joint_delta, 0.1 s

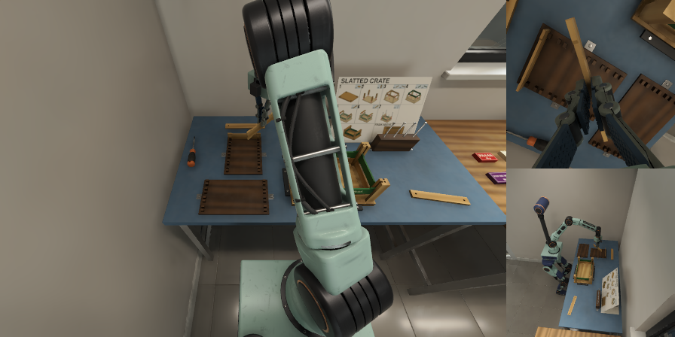R joints -26 38 -25 79 17 66 43, 596 101 211, 1 0 -100, -69 -72 -1, 5. Torso joints 368. Base. Head 0 53. Camera -5 135 689, 61 0 -79, 0 -100 0

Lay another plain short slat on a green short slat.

R519449514566475483392495 B500500500 E500500
